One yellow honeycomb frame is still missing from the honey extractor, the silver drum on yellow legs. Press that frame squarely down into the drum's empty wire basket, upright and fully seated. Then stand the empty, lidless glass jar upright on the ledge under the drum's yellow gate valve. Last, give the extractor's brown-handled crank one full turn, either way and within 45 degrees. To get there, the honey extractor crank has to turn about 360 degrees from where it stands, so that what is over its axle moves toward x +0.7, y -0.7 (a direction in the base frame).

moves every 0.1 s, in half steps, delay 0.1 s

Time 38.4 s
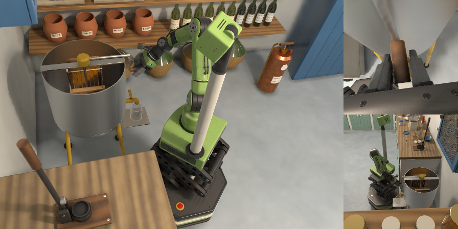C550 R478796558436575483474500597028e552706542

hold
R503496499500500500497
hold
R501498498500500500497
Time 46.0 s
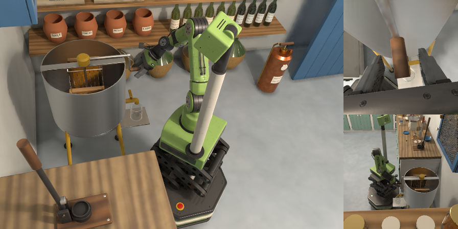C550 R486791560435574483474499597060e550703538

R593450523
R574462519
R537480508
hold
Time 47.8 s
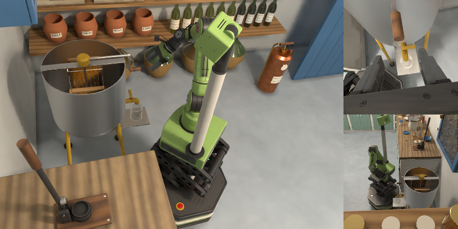C550 R498785563435574483474500597060e557700534

done
